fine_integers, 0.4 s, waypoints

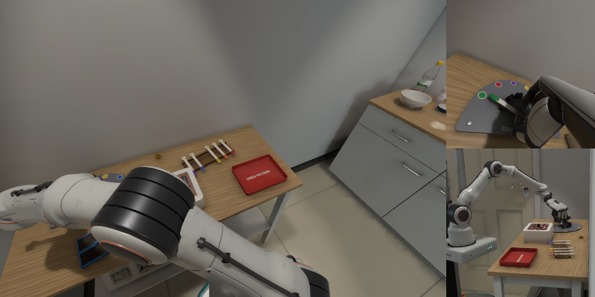R 406 636 21, 6 4 -100, 100 1 6, 0, tips 25 52 155, 26 80 157, 9 64 89, -15 61 79, -31 60 72. Base. Camera 22 154 671, 70 -4 -71, -6 -100 0
40598,63640,2086,22064,22207,1128,0,2522,5235,15483,2580,7958,15704,928,6442,8882,-1470,6122,7941,-3123,5959,7210,0,0,0

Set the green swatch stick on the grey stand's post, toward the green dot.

40599,63649,1722,22059,22211,1129,0,2588,6184,15024,2783,7076,15280,929,6446,8877,-1506,6172,7905,-3054,5951,7208,-10,3,0
